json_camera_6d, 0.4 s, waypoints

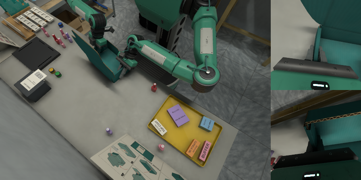R -238 -233 942, -20 61 77, 70 63 -32, 9. L -90 -88 860, -44 75 50, -71 -63 32, 16. Base. Camera 752, -1 -46 -89
{"right": {"position": [-0.238, -0.233, 0.942], "rotation": [0.680, -0.475, 0.559, 0.705, 0.634, -0.319], "gripper": 0.009}, "left": {"position": [-0.090, -0.088, 0.860], "rotation": [-0.549, 0.214, -0.808, -0.709, -0.631, 0.315], "gripper": 0.016}, "base": [0.000, 0.000, 0.000]}

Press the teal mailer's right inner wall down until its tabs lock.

{"right": {"position": [-0.241, -0.232, 0.939], "rotation": [0.646, -0.377, 0.664, 0.706, 0.626, -0.331], "gripper": 0.007}, "left": {"position": [-0.091, -0.084, 0.868], "rotation": [-0.534, 0.196, -0.823, -0.716, -0.623, 0.316], "gripper": 0.016}, "base": [0.000, 0.000, 0.000]}
